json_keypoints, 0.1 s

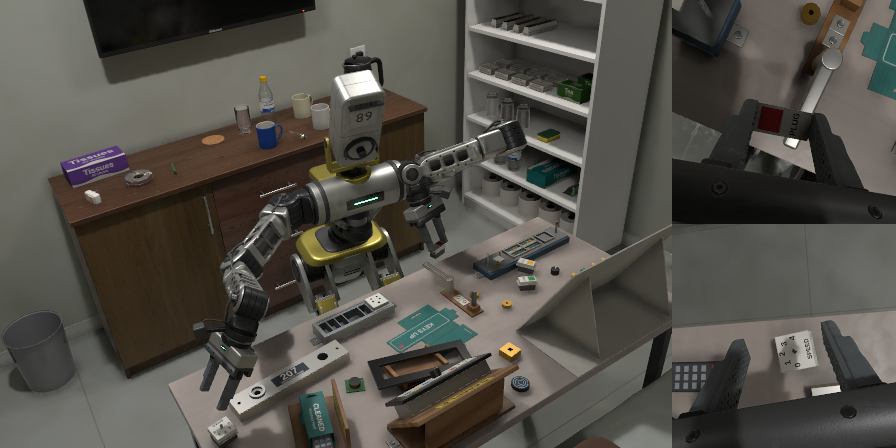R 579 -573 132, 16 -56 -81, -96 -27 0, 61. L 299 122 111, 41 16 -90, 36 -93 0, 44. Base. Camera 1563 -636 1084, -80 30 -52, 39 91 -9
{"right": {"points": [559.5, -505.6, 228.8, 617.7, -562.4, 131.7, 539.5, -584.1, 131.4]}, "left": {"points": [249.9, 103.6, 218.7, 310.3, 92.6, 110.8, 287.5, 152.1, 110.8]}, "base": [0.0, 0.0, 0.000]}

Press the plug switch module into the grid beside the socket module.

{"right": {"points": [559.6, -505.6, 228.6, 617.7, -562.4, 131.4, 539.6, -584.1, 131.2]}, "left": {"points": [253.8, 87.7, 222.7, 310.4, 71.3, 114.8, 300.2, 124.1, 114.8]}, "base": [-0.1, 0.0, 0.000]}
